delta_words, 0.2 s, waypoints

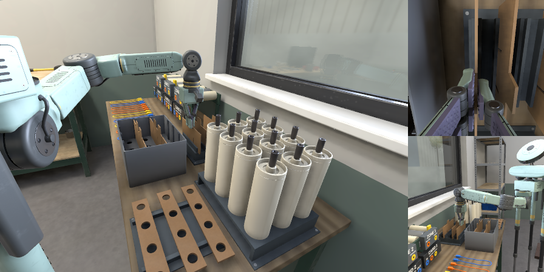R -41 309 743, 0 100 0, 90 0 44, 2. Base. Camera 403, 2 44 90, 100 -5 0

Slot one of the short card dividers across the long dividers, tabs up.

R up 17 tipaway 0 close 2 B500500500
